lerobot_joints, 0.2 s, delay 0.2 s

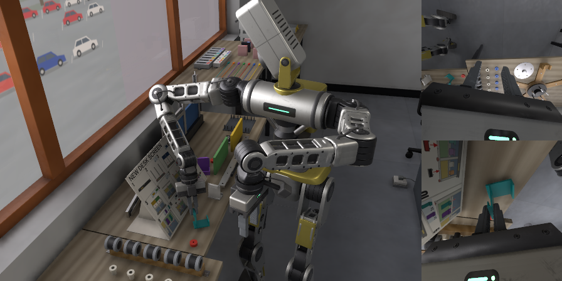R joints 69 74 -120 124 -137 35 23, 297 -256 76, 22 25 -94, -73 68 1, 9. L joints 102 21 -91 63 -81 97 -48, 553 131 385, -1 -1 -100, 100 0 -1, 42. Torso joints 462. Base. Camera 1198 486 1055, -71 -50 -50, -56 83 -4
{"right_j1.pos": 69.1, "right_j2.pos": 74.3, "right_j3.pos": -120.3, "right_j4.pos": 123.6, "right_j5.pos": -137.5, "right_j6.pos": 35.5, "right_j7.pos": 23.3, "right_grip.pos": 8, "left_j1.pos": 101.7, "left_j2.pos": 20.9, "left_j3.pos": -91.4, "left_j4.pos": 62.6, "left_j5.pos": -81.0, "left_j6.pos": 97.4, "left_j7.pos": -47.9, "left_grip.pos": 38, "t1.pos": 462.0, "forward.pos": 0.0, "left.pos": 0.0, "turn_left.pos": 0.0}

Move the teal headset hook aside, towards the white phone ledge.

{"right_j1.pos": 68.3, "right_j2.pos": 73.7, "right_j3.pos": -120.2, "right_j4.pos": 122.7, "right_j5.pos": -138.3, "right_j6.pos": 34.9, "right_j7.pos": 23.9, "right_grip.pos": 5, "left_j1.pos": 101.7, "left_j2.pos": 20.9, "left_j3.pos": -91.4, "left_j4.pos": 62.5, "left_j5.pos": -81.0, "left_j6.pos": 97.4, "left_j7.pos": -47.9, "left_grip.pos": 38, "t1.pos": 462.0, "forward.pos": 0.0, "left.pos": 0.0, "turn_left.pos": 0.0}
